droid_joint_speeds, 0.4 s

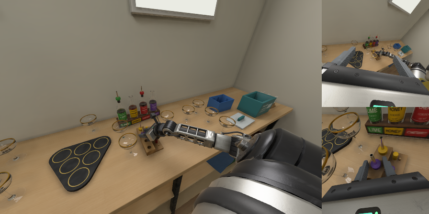R joints 8 50 -24 101 -138 32 9, 526 -291 46, 78 26 -57, 32 -95 -1, 40. L joints 116 84 -60 112 -45 68 3, 344 237 568, 52 -78 -33, -78 -60 19, 110. Torso joints 482. Base. Head -42 32. Camera 107 -60 527, 63 -56 -53, -67 -75 0

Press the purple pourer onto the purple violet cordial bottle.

[0.00, -0.01, 0.00, 0.00, -0.03, 0.01, 0.00, 1.00, 0.00, 0.00, 0.00, 0.00, 0.00, 0.00, 0.00, 0.00, 0.000, 0.000, 0.000, 0.000, 0.00, 0.00]
